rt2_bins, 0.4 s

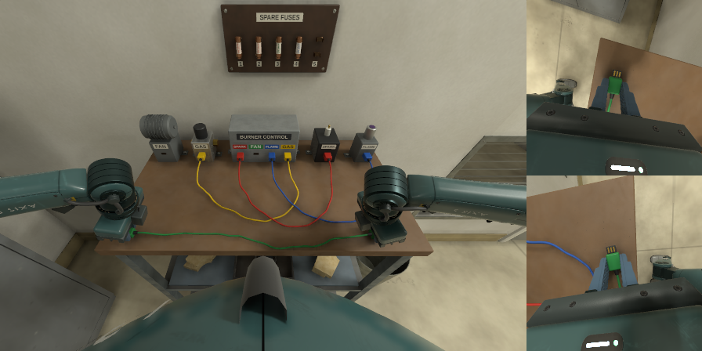R 357 -277 21, 11 -35 -93, -99 -13 -7, 21. L 359 331 25, 6 34 -94, 100 0 7, 21. Base. Head 0 46. Camera 110 0 474, 70 0 -72, 0 -100 0

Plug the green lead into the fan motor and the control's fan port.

0 153 152 148 127 130 159 255 153 125 149 130 128 92 255 128 128 128 128 128
